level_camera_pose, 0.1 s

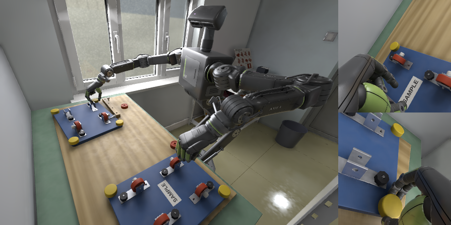R -480 524 960, -2 100 -1, -87 -2 -49, 34, tips 15 22 124, 24 71 125, 7 70 125, -10 43 56, -22 42 51. L 92 389 357, 0 100 0, 99 0 14, 14, tips 15 -26 124, 15 -67 125, 6 -44 74, -9 -40 66, -21 -39 59. Base. Camera 565, 4 52 85, 100 -8 0
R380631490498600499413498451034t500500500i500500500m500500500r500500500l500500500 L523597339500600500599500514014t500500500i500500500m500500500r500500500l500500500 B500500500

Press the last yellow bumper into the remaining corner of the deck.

R381635490499600499413499451019t505537486i497481494m499481493 Ll500500501
